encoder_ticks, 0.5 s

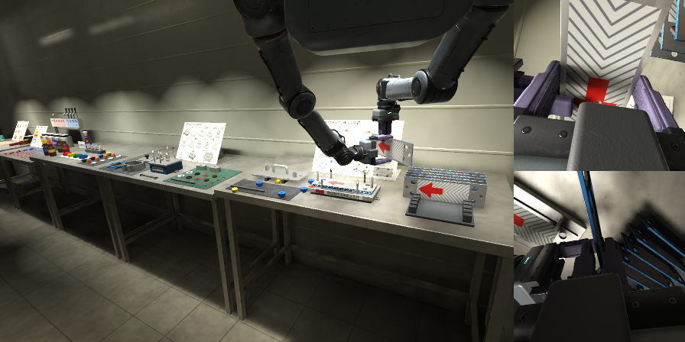R joints 35 -8 -13 56 10 -93 -24, 611 -107 230, 0 -1 -100, 49 -87 1, 14. L joints 33 -4 -55 26 -11 44 -73, 571 -120 191, 50 -86 0, 0 0 -100, 89. Torso joints 715. Base. Camera -701 33 505, 90 31 -30, 30 -95 -8
2451,1952,1899,2690,2158,995,1777,14,2421,2002,1422,2342,1924,2552,1214,89,715,0,0,2048

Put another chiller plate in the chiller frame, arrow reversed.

2452,1957,1892,2737,2160,946,1779,14,2418,2008,1423,2354,1922,2545,1213,81,715,0,0,2048
